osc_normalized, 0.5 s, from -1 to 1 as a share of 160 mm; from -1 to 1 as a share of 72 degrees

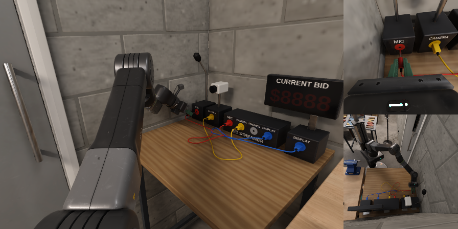R 906 -3 58, 60 -49 -64, -63 -77 0, 14. Base. Camera -73 -157 420, 91 23 -35, 23 -97 -5

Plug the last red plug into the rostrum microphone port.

[0.055, -0.045, -0.002, 0.000, 0.000, 0.000, 0.86, 0.000, 0.000, 0.000]
